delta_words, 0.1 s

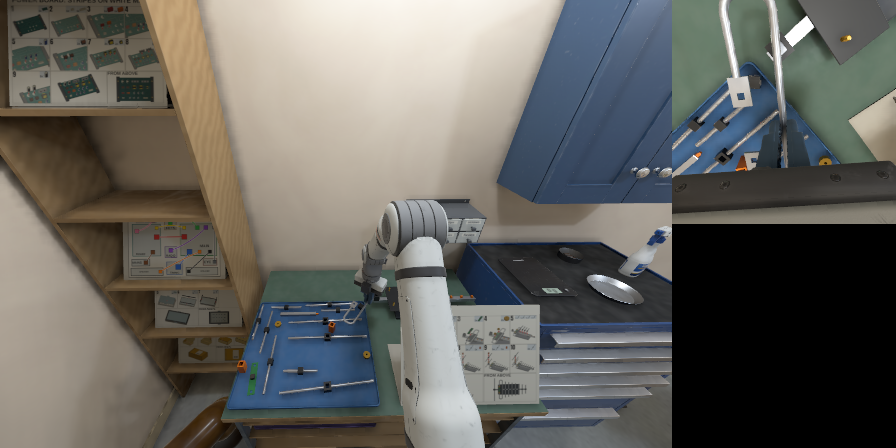R 126 699 602, -1 100 0, 83 0 -56, 6. Base. Camera 1619, 0 51 86, 100 0 0

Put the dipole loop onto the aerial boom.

R right 57 up 8 away 33 ccw 14 close 6 B500500500
